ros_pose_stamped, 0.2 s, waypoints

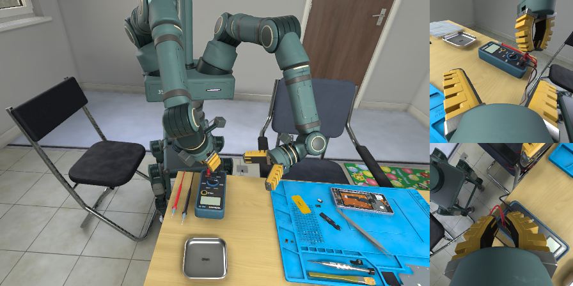R 604 5 828, -30 40 -87, 82 57 -2, 14. L 654 129 813, 19 -93 -31, -98 -21 0, 87. Camera 1156 -97 1272, -81 17 -56, 18 98 4
right_pose: {position: {x: 0.6040, y: 0.0046, z: 0.8279}, orientation: {x: -0.453, y: -0.854, z: -0.109, w: 0.232}}
right_gripper: {position: 0.0135}
left_pose: {position: {x: 0.6542, y: 0.1289, z: 0.8133}, orientation: {x: 0.629, y: -0.508, z: 0.456, w: 0.372}}
left_gripper: {position: 0.0869}

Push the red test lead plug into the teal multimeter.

right_pose: {position: {x: 0.6007, y: 0.0020, z: 0.8269}, orientation: {x: -0.460, y: -0.868, z: -0.063, w: 0.176}}
right_gripper: {position: 0.0117}
left_gripper: {position: 0.0864}
